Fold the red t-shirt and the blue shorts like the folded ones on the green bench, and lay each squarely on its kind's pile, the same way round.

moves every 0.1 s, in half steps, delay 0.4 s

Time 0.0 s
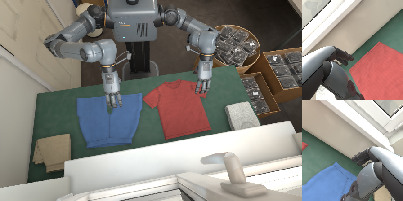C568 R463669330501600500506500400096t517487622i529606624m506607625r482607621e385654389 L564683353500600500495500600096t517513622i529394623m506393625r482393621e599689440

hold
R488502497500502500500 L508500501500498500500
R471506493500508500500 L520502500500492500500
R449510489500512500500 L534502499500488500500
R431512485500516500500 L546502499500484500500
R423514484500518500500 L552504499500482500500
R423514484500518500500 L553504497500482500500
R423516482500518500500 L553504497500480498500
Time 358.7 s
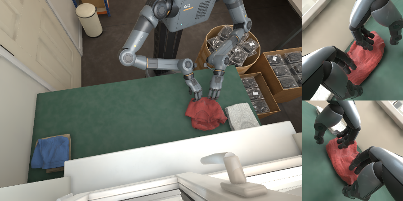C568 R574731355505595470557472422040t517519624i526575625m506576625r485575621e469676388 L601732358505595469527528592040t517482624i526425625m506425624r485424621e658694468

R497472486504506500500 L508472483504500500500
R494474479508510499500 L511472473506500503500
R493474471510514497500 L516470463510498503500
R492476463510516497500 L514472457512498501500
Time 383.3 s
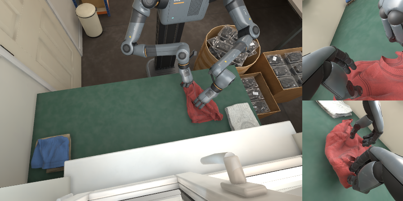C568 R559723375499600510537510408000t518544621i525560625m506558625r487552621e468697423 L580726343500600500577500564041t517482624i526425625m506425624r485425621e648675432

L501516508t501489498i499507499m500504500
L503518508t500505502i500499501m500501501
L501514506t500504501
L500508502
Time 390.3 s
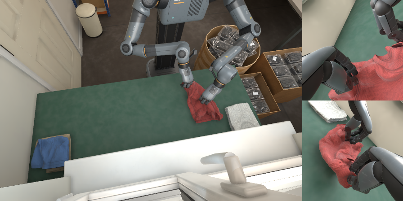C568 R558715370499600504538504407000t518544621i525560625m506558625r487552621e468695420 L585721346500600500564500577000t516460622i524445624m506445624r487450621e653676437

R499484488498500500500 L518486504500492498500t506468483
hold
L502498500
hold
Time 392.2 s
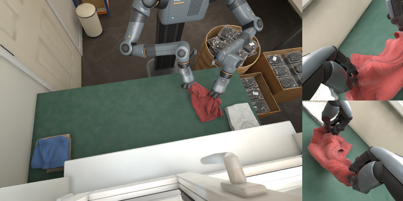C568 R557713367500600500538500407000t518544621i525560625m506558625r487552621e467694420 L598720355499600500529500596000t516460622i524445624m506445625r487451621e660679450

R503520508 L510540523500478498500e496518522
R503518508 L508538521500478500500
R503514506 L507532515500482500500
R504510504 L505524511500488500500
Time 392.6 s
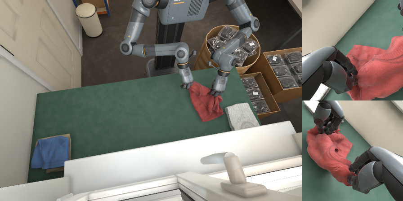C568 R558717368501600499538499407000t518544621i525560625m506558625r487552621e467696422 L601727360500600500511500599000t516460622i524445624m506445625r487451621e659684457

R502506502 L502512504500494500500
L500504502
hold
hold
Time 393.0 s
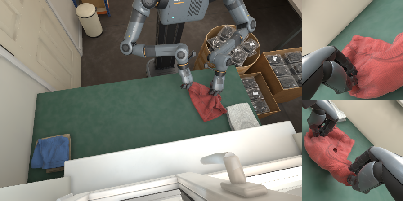C568 R559721370501600499537499407000t518544621i525560625m506558625r487552621e467697424 L603734364499600500497500600000t515460622i524445624m506445625r487451621e658688461

hold
L500502500t506473487i499518492m500509495r500498500
Lt503491496i500503497m500497498r499489501
Lt502514501i501486500m500484499r498478500
L500500500t501523502i502482500r498477500
L500498500t501526502i502479500m500483500
Lt500515501i501489501m500491501r499492499
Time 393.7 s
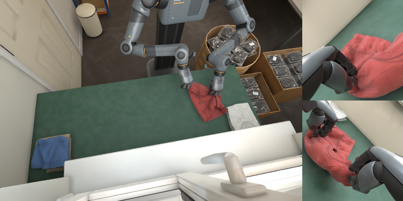C568 R559721370501600499537499407000t518544621i525560625m506558625r487552621e467697424 L603735364500600500497500600000t515460622i524445624m506445625r487450621e658688461

L500494500t500504500i500496500
L500492500i500501500r500499500
L500490500t500498500m500501500
L502486500m500501500
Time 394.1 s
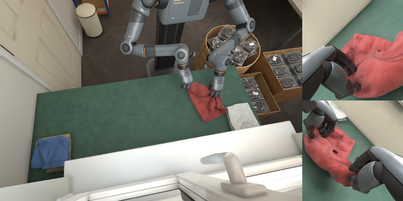C568 R559721370501600499537499407000t518544621i525560625m506558625r487552621e467697424 L603735364500600500497500600038t517481623i526426624m506427624r485427621e658688461

L506480501
L508472501
L512464503
L520458504
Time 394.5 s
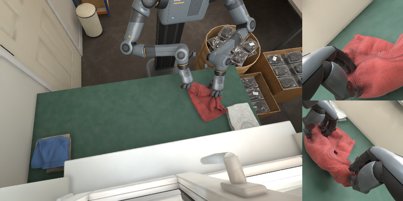C568 R559721370501600499538499407000t518544621i525560625m506558625r487552621e467697424 L603733364499600500497500600041t517482623i526425624m506425625r485425621e658687460

L530456505
L538460506
L543468508
L543478508
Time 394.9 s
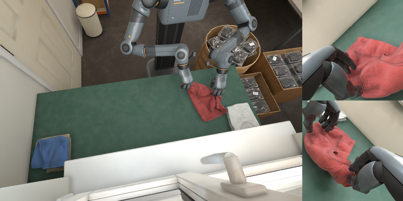C568 R559721370501600499538499407000t518544621i525560625m506558625r487552621e467697424 L605726364500600500497500600040t517481623i526425624m506425625r485425621e661684461

L534488505
L524494504500500498500
L512496503
hold
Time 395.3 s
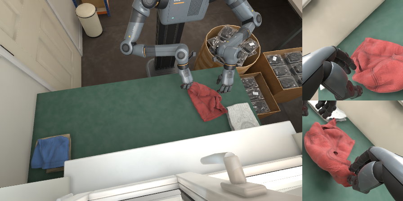C568 R559721370501600499538499407000t518544621i525560625m506558625r487552621e467697424 L614718366500600500497500600040t517481623i526425624m506425625r485425621e666679465

L500500500
hold
L498500500t500503500i500497500m500496500r500497500
L488502497500502500500t500505500i500495500m500495500r500495500
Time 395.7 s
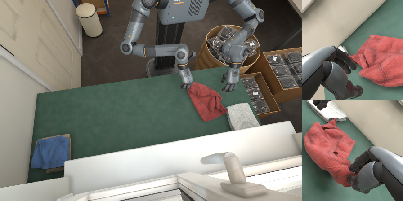C568 R559721370501600499538499407000t518544621i525560625m506558625r487552621e467697424 L618717367500600500497500600040t517481623i526425624m506425625r485425621e667678467

L474504495500504500500
L463508492500506500500e488508477
L455512489500508500500m500499500
L451516489500508500500
L451520491500506502500
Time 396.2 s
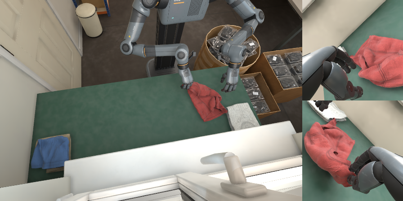C568 R559721370501600499538499407000t518544621i525560625m506558625r487552621e467697424 L615717366500600500498500600048t517485623i527421624m506421625r485421621e666679465

L453524491500506502500
L461528492500506500500
L474536495
L488542497500502500500
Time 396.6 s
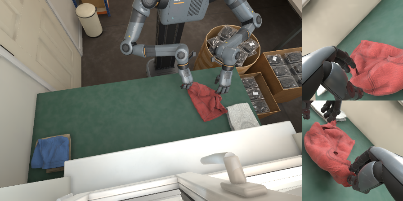C568 R559721370501600499537499407000t518544621i525560625m506558625r487552621e467697424 L605721364500600500504500600050t517486623i527420624m506420625r484420621e662682459

L498536500
L500528502
L500516502
hold
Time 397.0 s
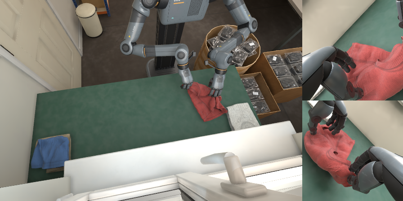C568 R559721370501600499537499407000t518544621i525560625m506558625r487552621e467697424 L599729363500600500507500600050t517486623i527420624m506420625r484420621e658686457

hold
L500500500496500500500t500497500i500502500m500503500r500503500
L500502500492500499500t500495500i500505500m500505500r500505500
L500504502490500499500t500495500m500505500r500505500
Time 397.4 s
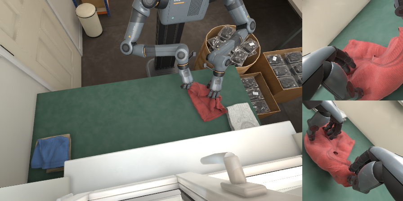C568 R559721370501600499538499407000t518544621i525560625m506558625r487552621e467697424 L599732363500600500507500600050t517486623i527420624m506420625r484420621e657687458

L498504502490500499500t500496500i500504500m500505500r500505500
Lt500496500i500504500m500505500r500505500
Li500504500m500505500r500505500
Lt500496500i500504500m500505500r500505500
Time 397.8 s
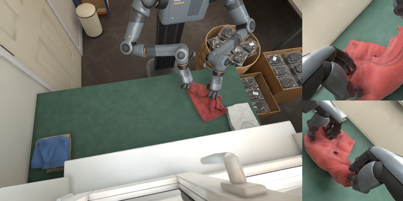C568 R559721370501600499538499407000t518544621i525560625m506558625r487552621e467697424 L599733363500600495507505600042t517483623i526424624m506424625r485424621e657688460

Lt500496500i500504500m500505500r500505500
Lt500496500m500505500r500506500
Lt500496500i500504500m500505500r500505500
Lt500496500m500505500r500506500
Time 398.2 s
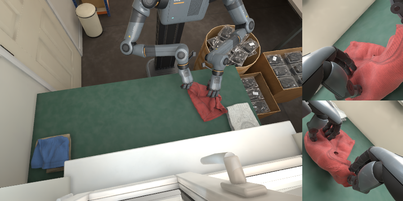C568 R559721370501600499538499407000t518544621i525560625m506558625r487552621e467697424 L599733363501600493507507600033t517479623i526428624m506430625r485430621e657689461

Lt500496500i500503500m500505500r500506500
Lt500496500i500503500m500505500r501506500
Lt500495500i500503501m500505500r501506500
Lt500495500i500504501m500505500r501506500
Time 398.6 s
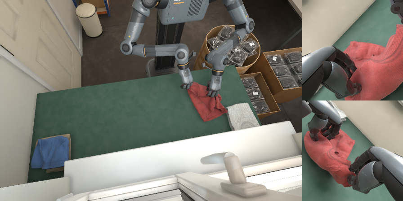C568 R559721370501600499538499407000t518544621i525560625m506558625r487552621e467697424 L599733363501600493507507600023t517474624i525433624m506436625r486437621e657689461

Lt500495500i500505500m500506500r501506500
Lt500495500i499507500m500506500r501506499
Lt500495500i499507500m500506500r501506499
Lt500494500i499506500m500506500
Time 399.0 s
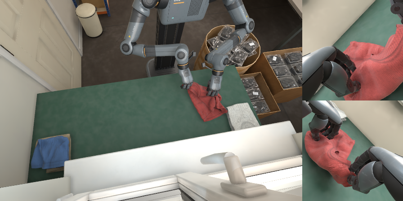C568 R559721370501600499537499407000t518544621i525560625m506558625r487552621e467697424 L599733363501600493507507600014t517470624i525436625m506442625r487444621e657689461

Lt500493499i499508499m500506499
Lt500492499i499508499
Lt500496499i499508499
Lt501487496i499507497m500505497
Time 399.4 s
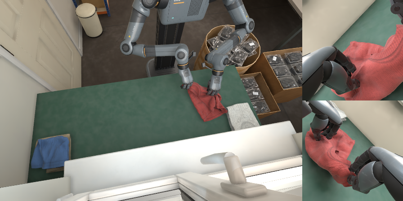C568 R559721370501600499538499407000t518544621i525560625m506558625r487552621e467697424 L599733363501600493507507600004t517467624i524443626m506448626r487451621e657689461

Lt503473490i499514494m500509495
Lt506460482i498520490m500513493
Lt506458479i498523489m500514492
hold
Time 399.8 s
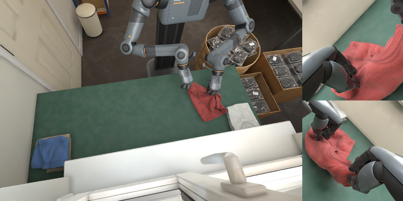C568 R559721370501600499537499407000t518544621i525560625m506558625r487552621e467697424 L599733363501600493507507600002t516467625i524448625m506450626r487452621e657689461

Lm500515492
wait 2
R498496498 L500492500
R494492495 L500482502
R493486491502500500500 L498470502500500498500
R493482489 L496460500500498498500e507486487
R491480487500502502500 L496456500
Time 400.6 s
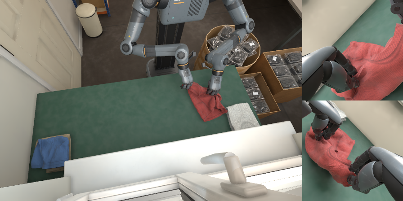C568 R559721370501600499538499407000t518544621i525560625m506558625r487552621e467697424 L599733363501600493507507600000t516465625i524448625m506449626r487452621e657689461

R492478483 L496458500500498500500
R492476483498500500500e493486487 L498458500498498500500
R490474483494500499500 L496458500498498500500
R490472481494502499500 L496458496498498500500
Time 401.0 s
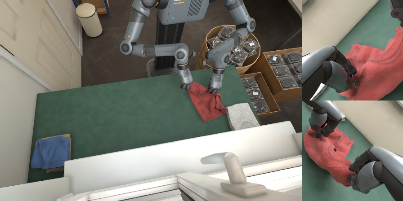C568 R557718368500600500537500407000t518544621i525560625m506558625r487552621e467695422 L598726363501600493506507600000t516465625i524448625m506449626r487452620e659686459

R490472479494502497500 L497458494496498500500
R492472477494502497500 L497458492496498500500
R490468475492502499500 L497458490498498500500
R491466473492502499500 L497458488498498500500
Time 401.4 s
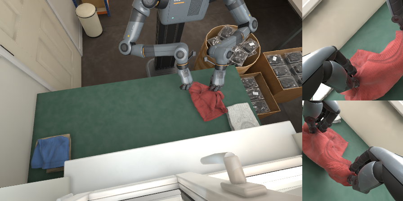C568 R555712364500600497536497407000t518544621i525560625m506558625r487552621e466693420 L597717363502600492505508600000t516465625i524448625m506449626r487452620e659684456

R491466473494502499500 L495458487496496500500
R491466471494502499500 L497458486
R491466471494500499500 L497462486496498500500
R492470475494500499500 L497468488
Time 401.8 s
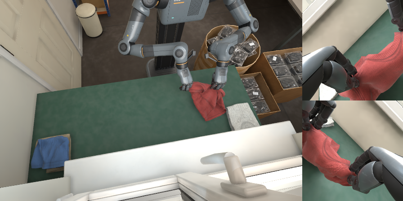C568 R553706358501600492535492407000t518544621i525560625m506558625r487552621e465691418 L597708360502599490503510599000t516465625i524448625m506449626r487452620e658683453

R494478481 L499476490
R497486490 L501486494
R498494496498500500500
hold
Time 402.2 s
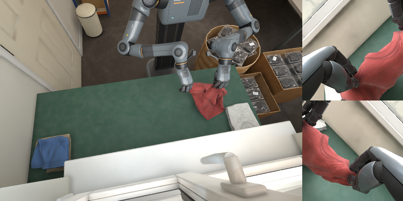C568 R551698352502599488534488407000t518544621i525560625m506558625r487552621e465688415 L596699357502599487501513599000t516465625i524448625m506449626r487452620e657681448

hold
hold
hold
hold
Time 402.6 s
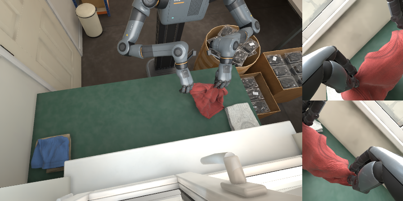C568 R550696350502599486534487407000t518544621i525560625m506558625r487552621e465688414 L596697356502599487501513599000t516465625i524448625m506449626r487452620e657680447

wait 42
R500488496498500500500 L498488496496498498500
R499476490496500498500 L499476490494498497500e501488488
R500464484494500497500 L499464486494500499500
R498458480490500499500 L500458482492500499500
R498454478490500499500 L500454480490500499500
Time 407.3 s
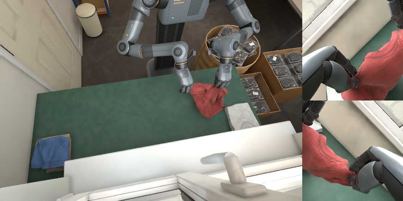C568 R550696350502599486534486407000t518544621i525560625m506558625r487552621e466688414 L596696356503599486501514599000t516465625i524448625m506449626r487452620e657680447

R500454476490500497500 L500454478490500499500
R500454476490500497500 L500454478490500499500
R500456476490500499500e502480480 L502456478490500497500
R501458474490500499500e502478480 L500456476490500497500
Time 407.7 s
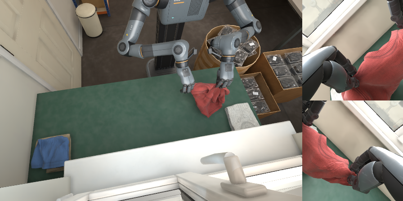C568 R550687346503598481534481408000t518544621i525560625m506558625r487552621e466685411 L596688352504598481500519598000t516465625i524448625m506449626r487452620e657677443

R501458474490500497500 L500456476490500499500
R501456474490500497500 L502456476488500499500
R503456474488500499500 L502456476488500499500
R505458472486500499500 L502458476488500499500
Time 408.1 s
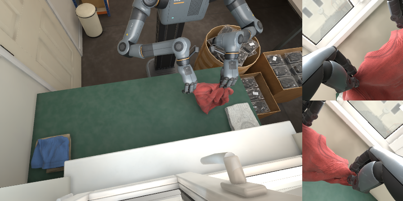C568 R551677340505596474533474409000t518544621i525560625m506558625r487552621e467681406 L596678347505596473501527596000t516465624i524447625m506449627r487452620e656674439

R505458472486500497500 L505458474486500497500
R505460470488500497500 L505458472486500497500e499480486
R505460470488500499500 L505458472488500499500
R505460468486500499500 L507460473488500499500
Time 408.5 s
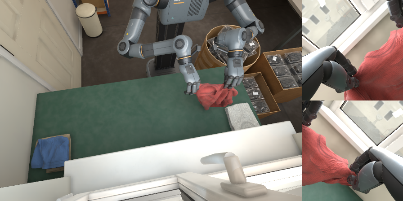C568 R551668334506594466533466412000t518544621i525560625m506558625r487552621e469678403 L596669341506594466501534594000t516465624i524447625m506449627r487452620e654671435

R507460469486500497500 L507462471486500497500
R505462468488500497500m500488494 L507462471486500497500
R505464466486500497500 L507464469486500499500
R505466466486500499500 L505466468486500499500
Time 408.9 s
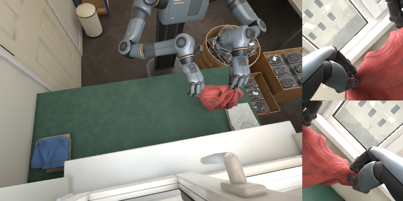C568 R552659327507590457532457416000t518544621i525561625m506558625r487552621e472674400 L597659334508590457501543590000t516465624i524447625m506448627r487452620e654667432

R508468465486500499500 L505468466486500497500
R508470463486500497500 L508470465486500497500
R506472460484500496500 L508470461484500498500
R506474460484500496500 L506474460484500498500i498524488
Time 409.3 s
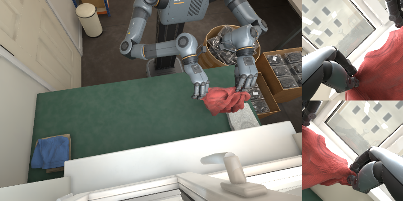C568 R554650319509585449531449420000t518544621i525561625m506558625r487552621e474671397 L599651327509585448502552585000t516464624i524447625m506448627r487452620e652665429

R506476462486500499500e507486493 L506476462486500497500
R505482468488500499500 L507480469490500497500
R504486478492500499500 L504488478492500499500
R501494490 L501494490
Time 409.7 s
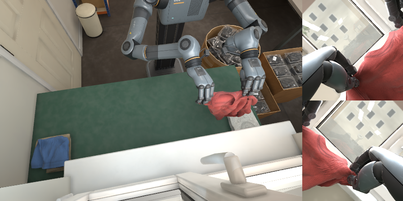C568 R555643311511579440530440426000t518544621i525561625m506558625r487552621e477669395 L601644318511579439503561579000t516464624i524447626m506448627r487452620e650663426

R500498498498498500500 L500496498
hold
hold
hold
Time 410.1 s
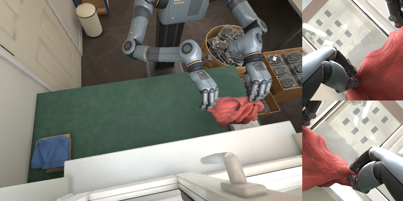C568 R557640304511575435530435430000t518545620i525561625m506558625r487552621e478667394 L602641312512574434504566575000t516464624i524447626m506448627r487452620e648662424

hold
hold
hold
hold
